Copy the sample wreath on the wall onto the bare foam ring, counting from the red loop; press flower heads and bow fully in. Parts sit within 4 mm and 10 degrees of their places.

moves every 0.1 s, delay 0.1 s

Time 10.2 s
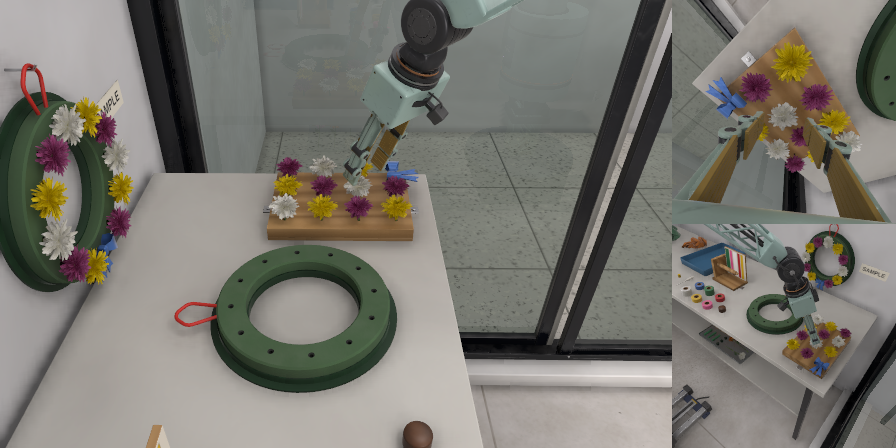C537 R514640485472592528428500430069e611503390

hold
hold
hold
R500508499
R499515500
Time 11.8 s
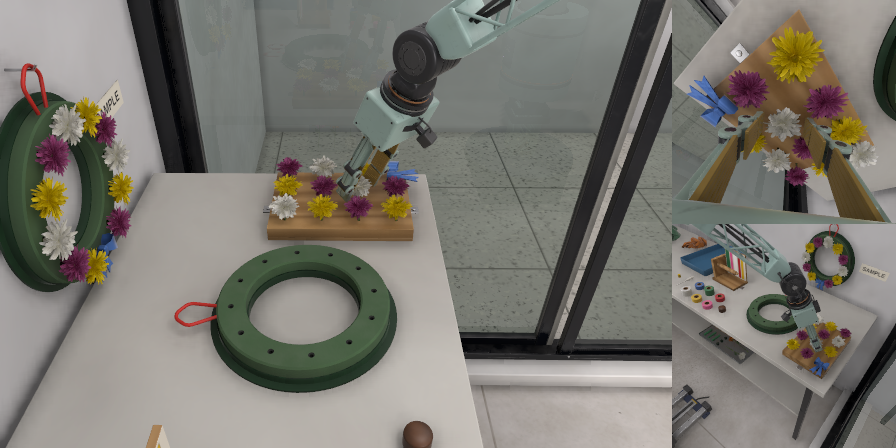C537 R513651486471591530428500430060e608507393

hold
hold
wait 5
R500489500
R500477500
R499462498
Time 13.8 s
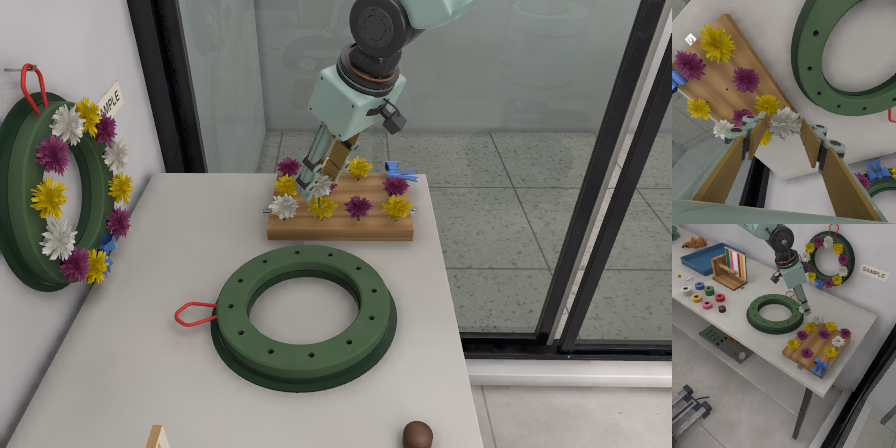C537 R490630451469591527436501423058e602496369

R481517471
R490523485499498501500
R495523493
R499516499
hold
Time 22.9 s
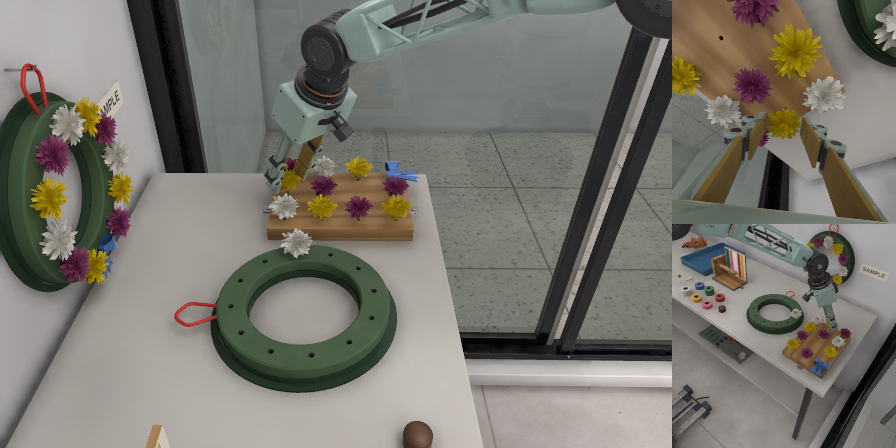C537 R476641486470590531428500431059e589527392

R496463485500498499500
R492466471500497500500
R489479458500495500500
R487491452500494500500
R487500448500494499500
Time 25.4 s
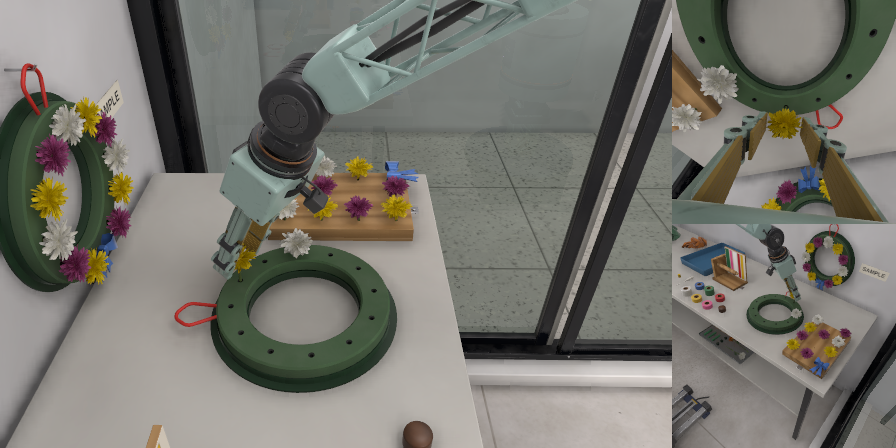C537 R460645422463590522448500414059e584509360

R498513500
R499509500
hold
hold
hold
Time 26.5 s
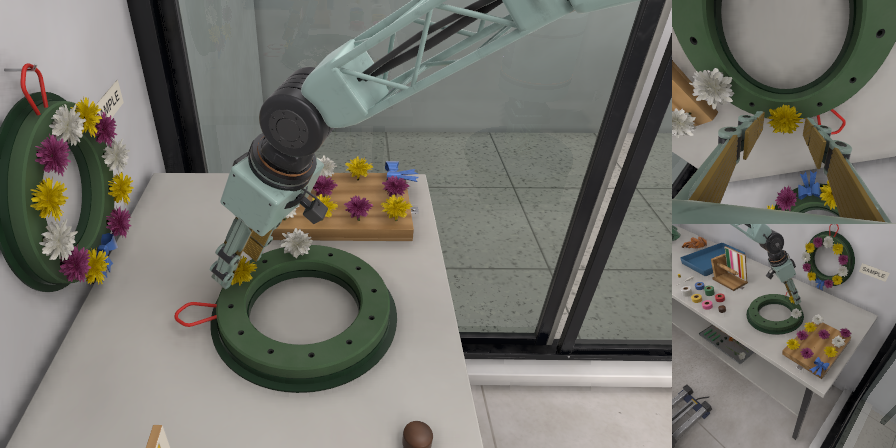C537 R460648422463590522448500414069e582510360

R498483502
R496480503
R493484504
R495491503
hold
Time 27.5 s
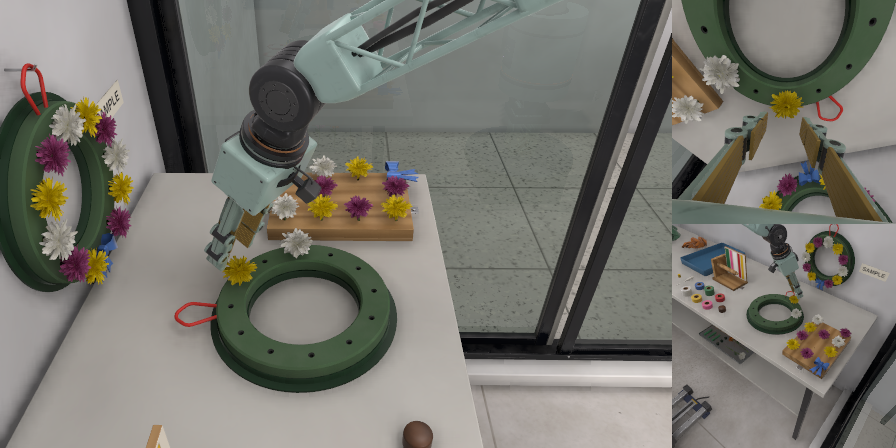C537 R458641423464591522448500414036e583509360

hold
hold
R500501500
R500506500
R500511500
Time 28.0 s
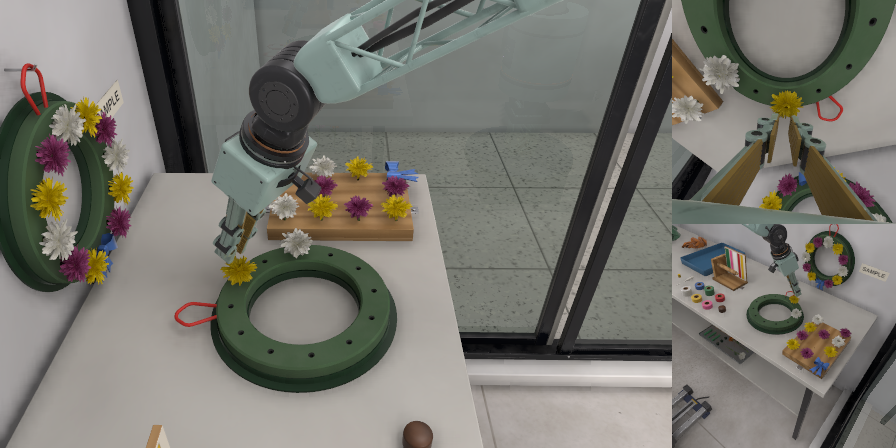C537 R458641423464591522448500414018e583510360

R500513500
R500511500
R500510500
R500512500
R500513500
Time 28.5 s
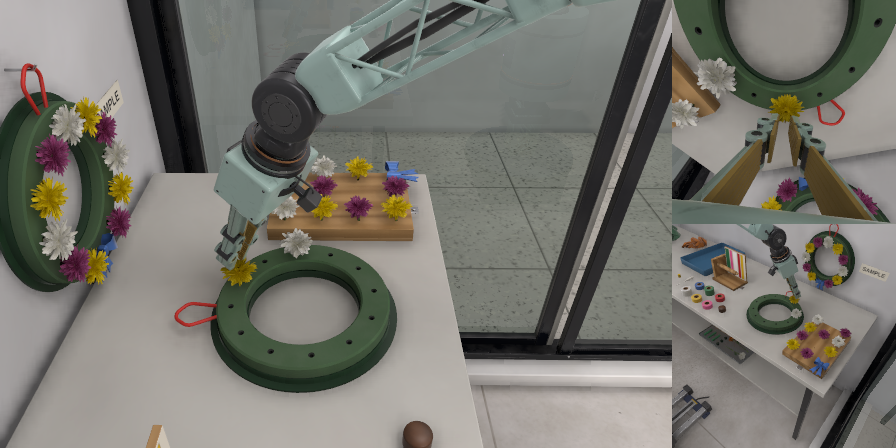C537 R458644423463590522448500414018e582511361

hold
hold
R500499501
R500486503500500499540
R505476514500500500540
R511473527500500500540
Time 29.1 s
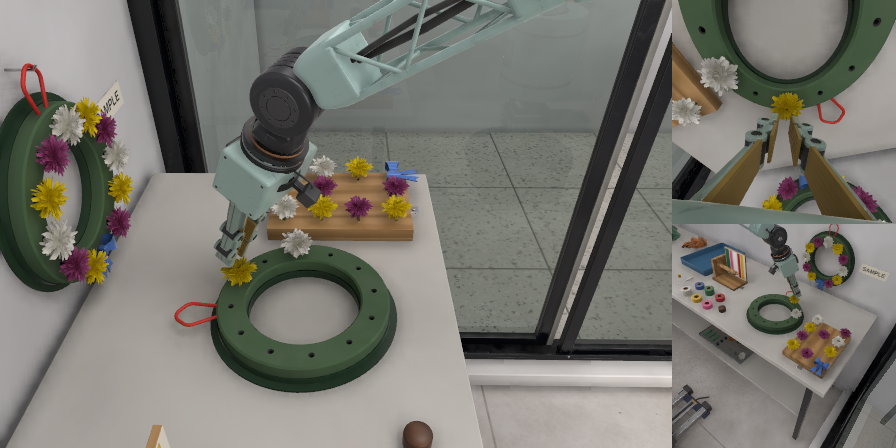C537 R459638426464590522448500414037e584509361

R517486542499500500539
R518496549
R521503554500500500500
R521504554
R521505554
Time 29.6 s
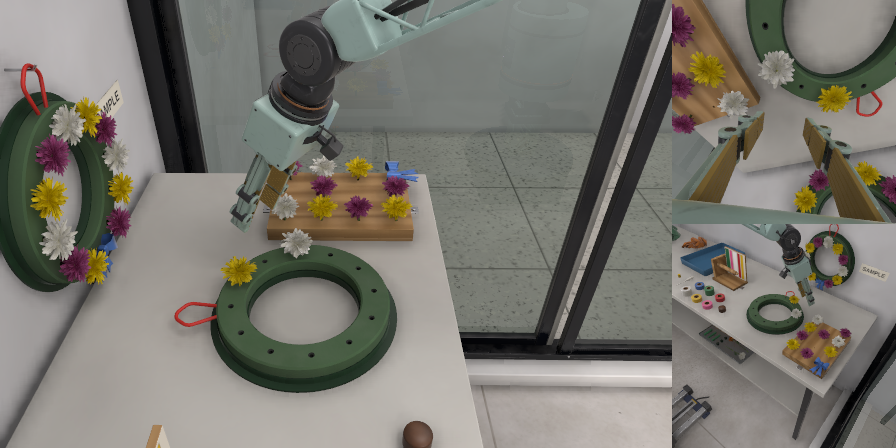C537 R469637452464591521449499414069e590511374

R521508551
R517510541
R512509529
R505506515
hold
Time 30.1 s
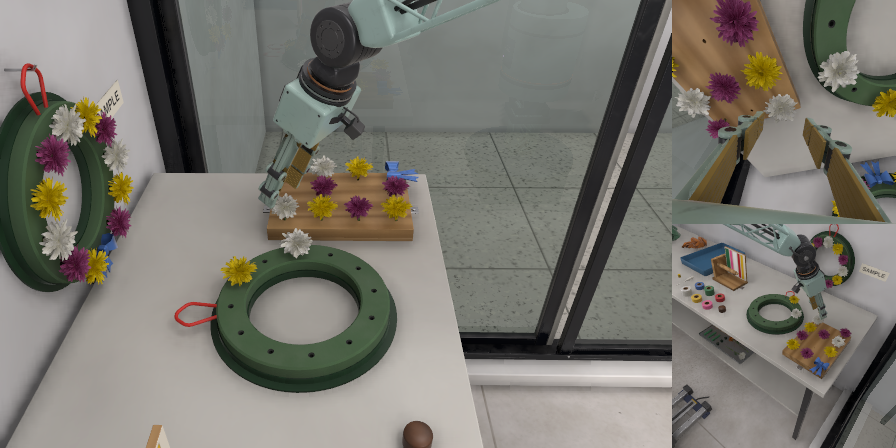C537 R475641468464591521449499414069e592516386

hold
hold
R500501500
hold
R500504500
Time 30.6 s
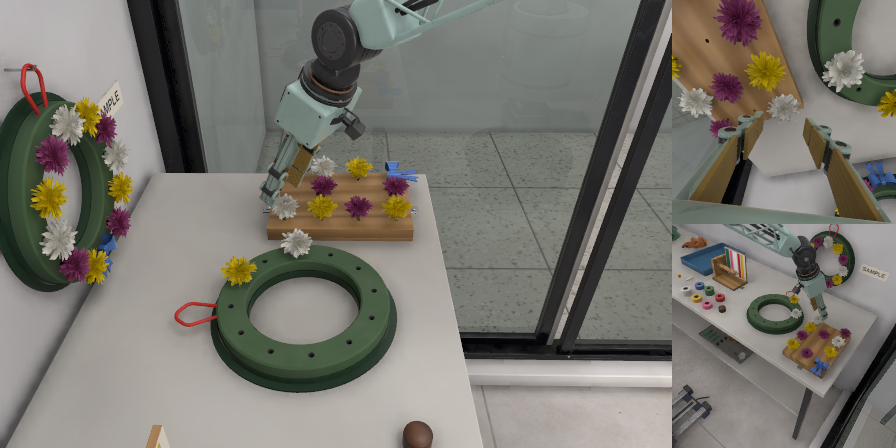C537 R475641468464591522448500414069e592516385

R500511500
R501518500
R501519500
R501516500
R500515500
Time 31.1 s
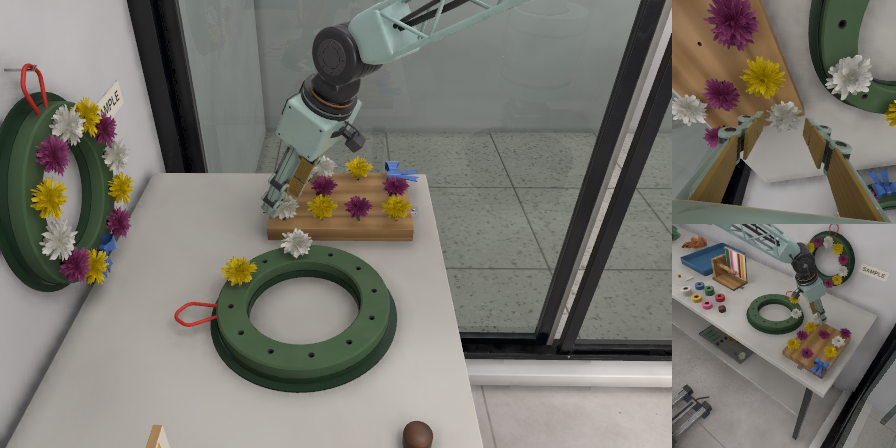C537 R475648468464591522448500414069e591519386

R500511500
R500505500
hold
hold
R500501500500500499487
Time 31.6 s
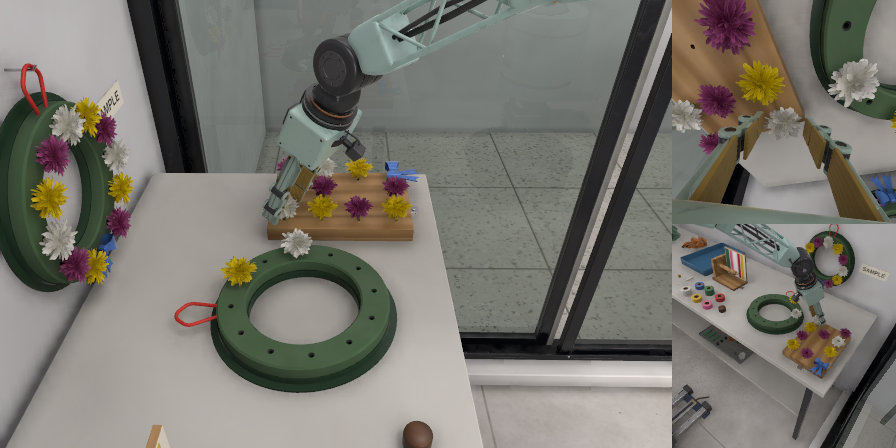C537 R476651468464591522448500414069e590520387

hold
hold
hold
hold
hold
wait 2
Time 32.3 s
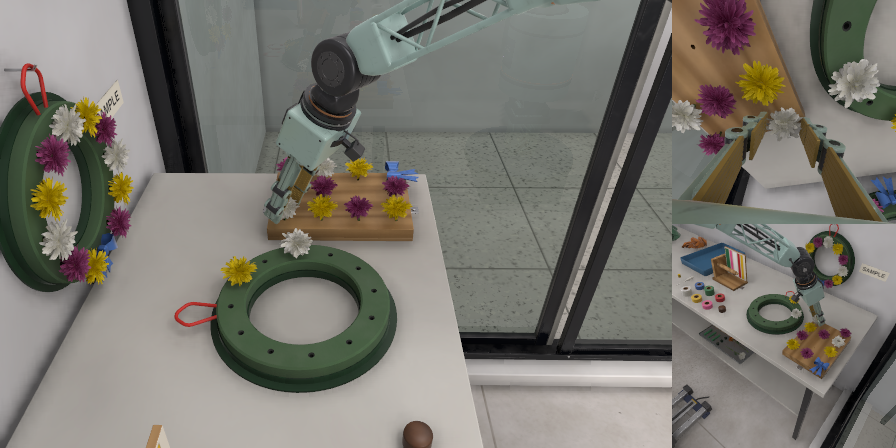C537 R476651468464591522448500414056e590520387

hold
R500500500500500500497
hold
hold
hold
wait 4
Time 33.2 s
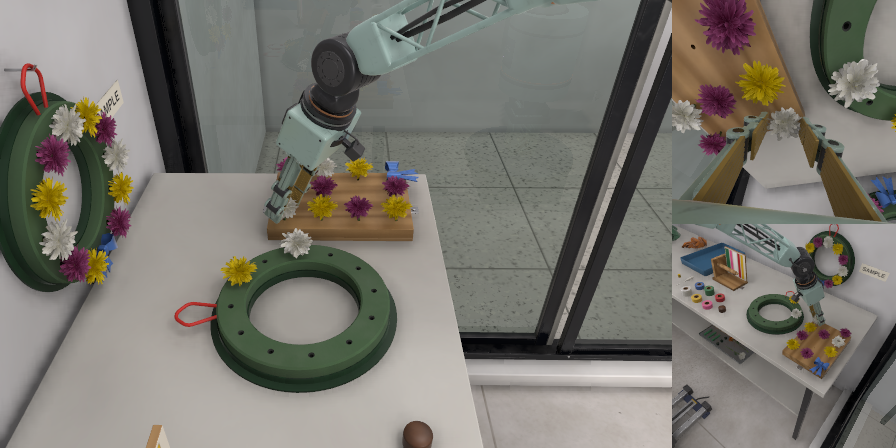C537 R476651468464591522448500414054e590520387

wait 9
R500489500
R500477500
R500462498
R499459495
R496463488500502500500
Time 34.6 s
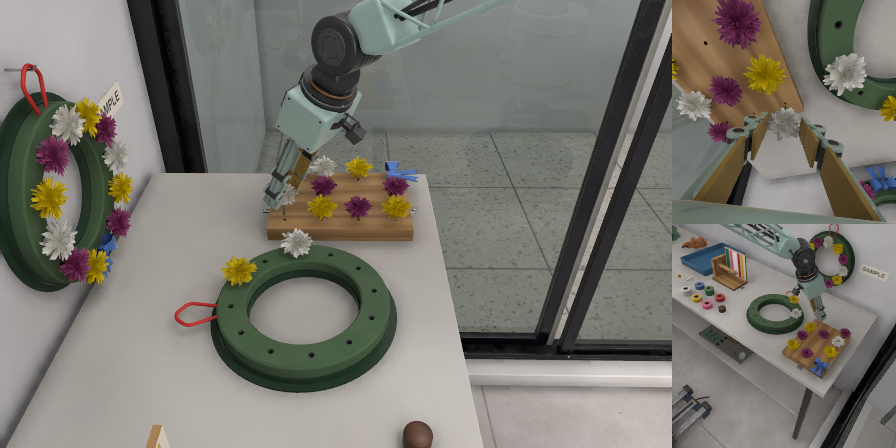C537 R475638467464591522448500414054e593515384

R493471479500504500500
R490485468500509499500
R488492460500514499500
R485498452500517500500
R484500447500517500500
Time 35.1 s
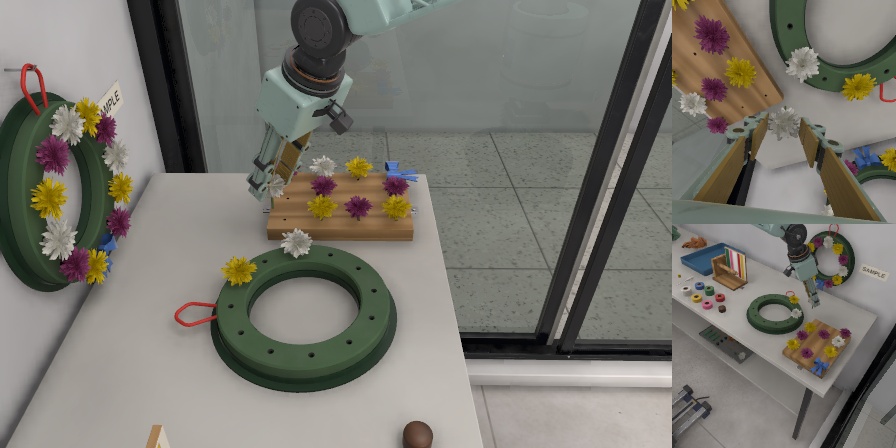C537 R470630448469591529432499427054e591508371

R483499444500516500500
R483501444500516499500
R483501444500517499500
R484501445500517499500
R485501450500516499500
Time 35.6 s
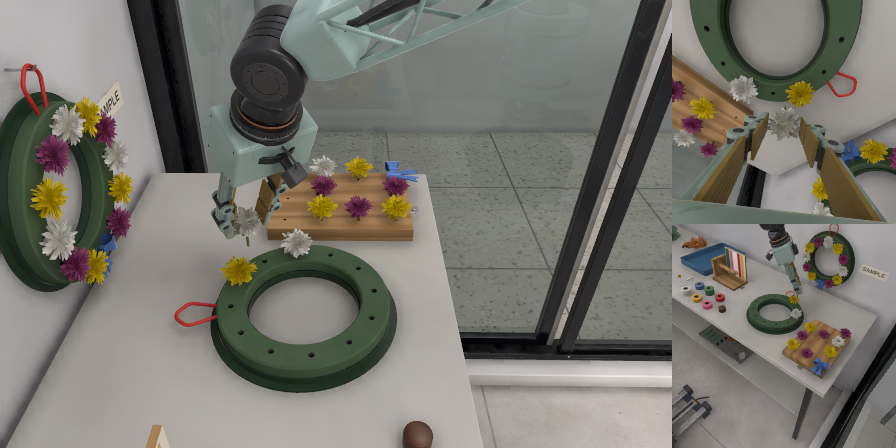C537 R462630422478590536415500448054e582507352

R487503457499515500500
R490510466499511500500
R493517476499506500500
R496523487
R499523495
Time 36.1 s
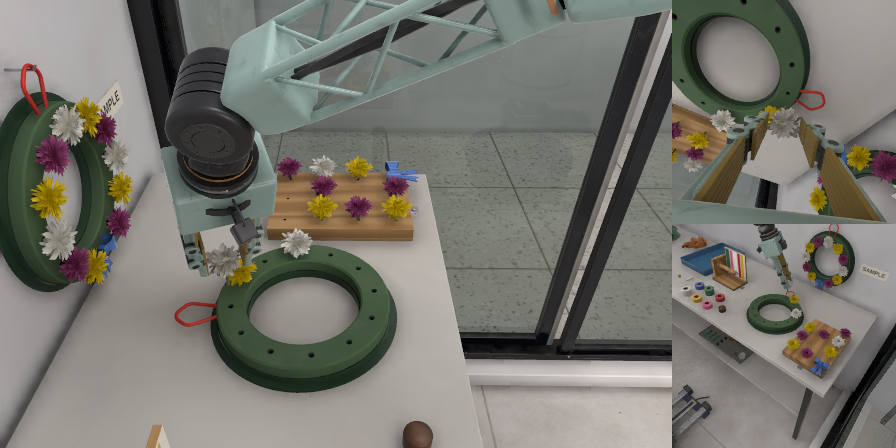C537 R458636406484591539407500463054e575512342

R500515499
hold
R500499500
R500500500500500500500
hold
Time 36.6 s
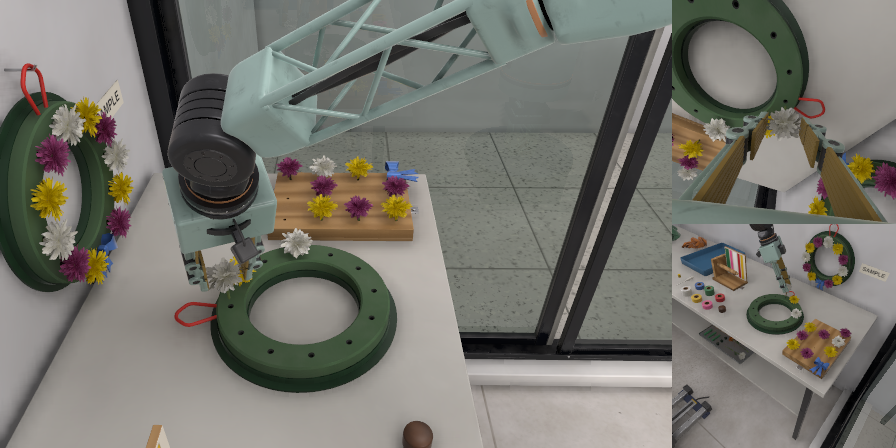C537 R457640405484591539407500462056e574513343

R500500500
hold
R500500500500500500509
R500501500
R500506499
R501511499
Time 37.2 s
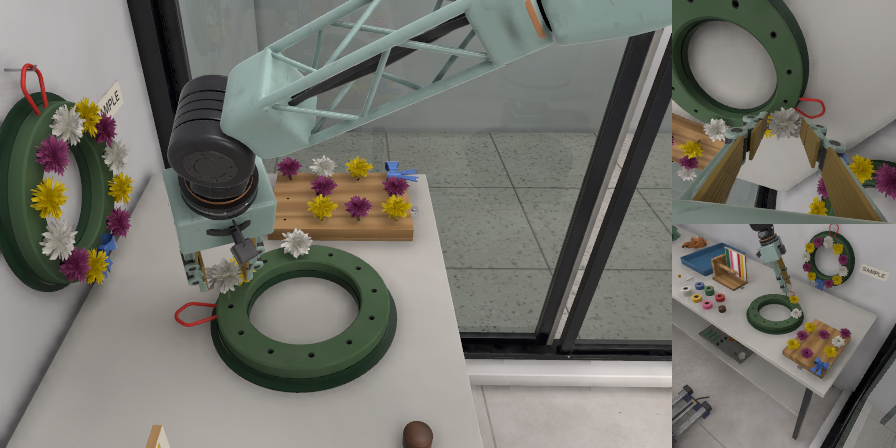C537 R457640405484591539407500462057e573513343

R501514499
R501513500
R500513501
R499513502
R499508501
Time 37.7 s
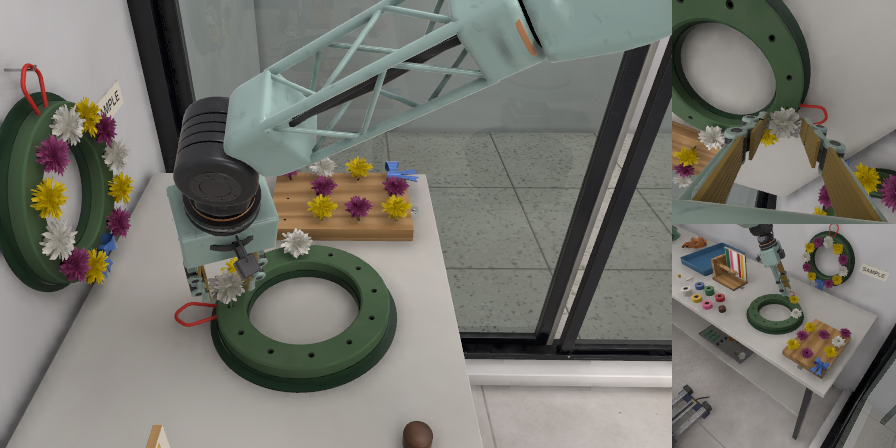C537 R458647405484591539407500462057e572516343

hold
hold
R500500500
hold
hold
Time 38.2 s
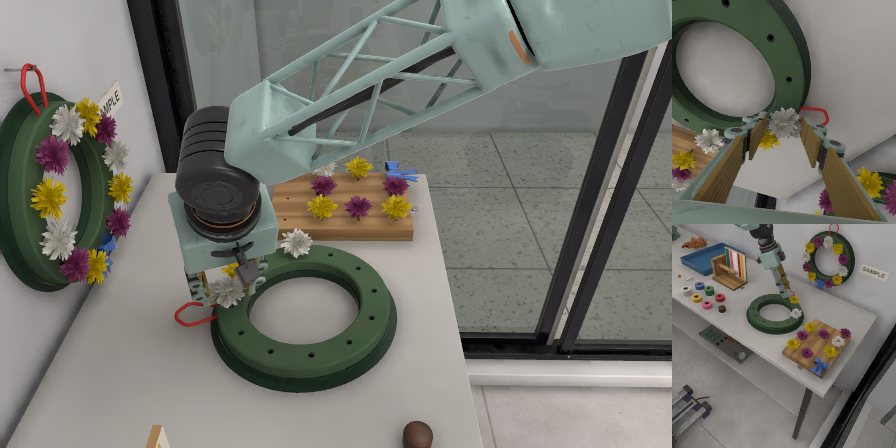C537 R458648406484591539407500462057e571516343

R500499500500500500511
hold
R500500500
hold
hold
hold
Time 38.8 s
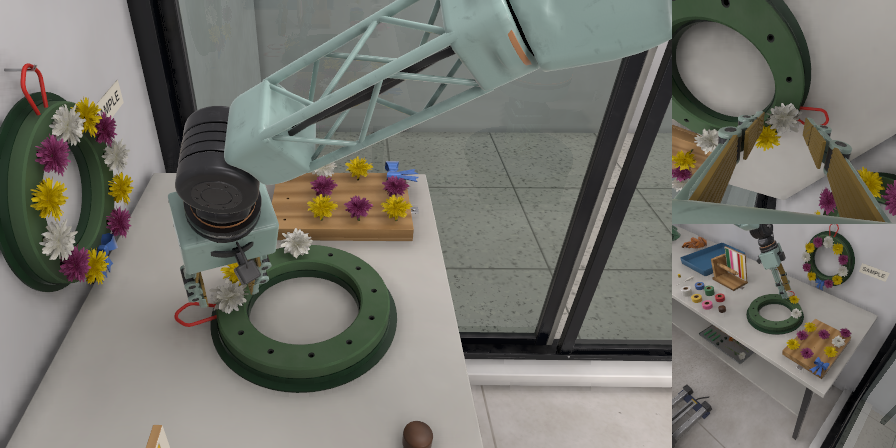C537 R458648406484591539407500462069e571516343

R500495501
R499486502
R499480504
R498482506
R498489507
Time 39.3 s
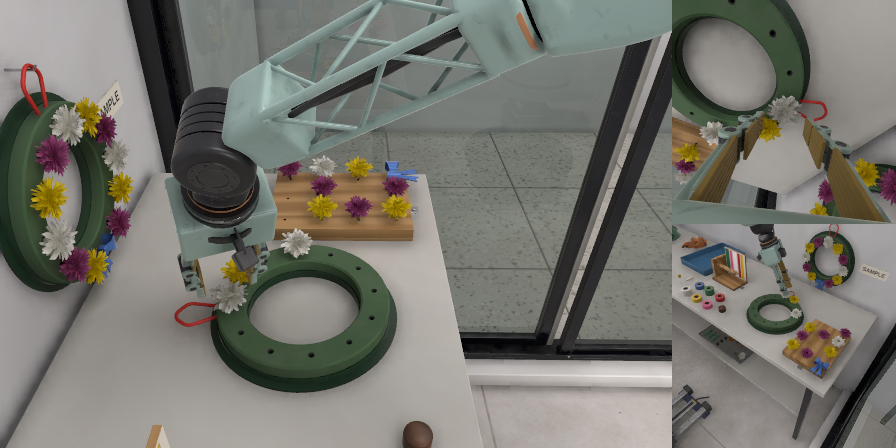C537 R457641407484591539407500462069e573514344

hold
hold
hold
R499500499500500500460
R500500500500500500460
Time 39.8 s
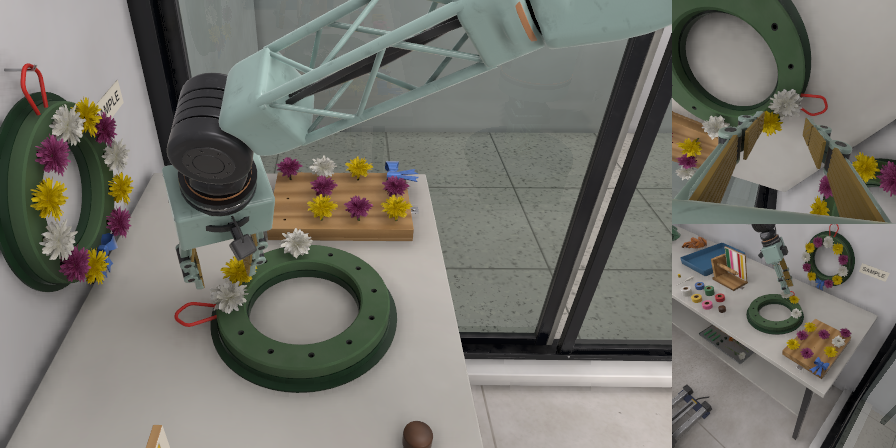C537 R457640408484591539407500462069e573514344

R500500500500500500460
R500500500500500500460
R500500500500500500472
hold
hold
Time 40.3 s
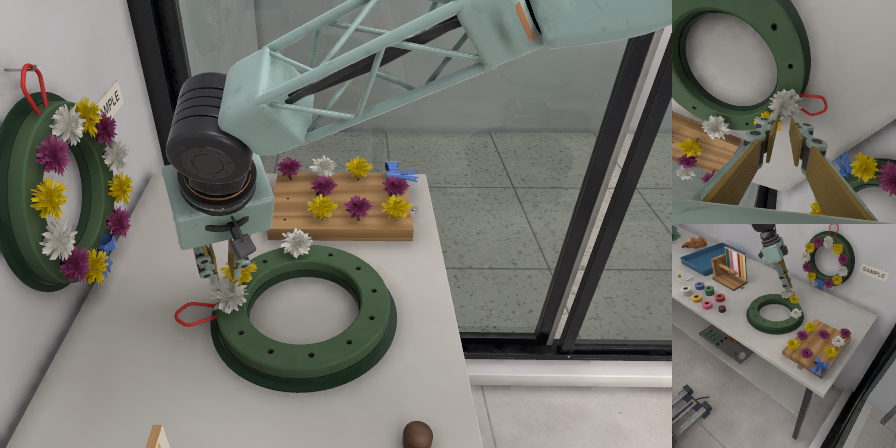C537 R457640408484591539407500462018e573515344

hold
R500503500
R500509500
R500513500
R500512500
R500509499
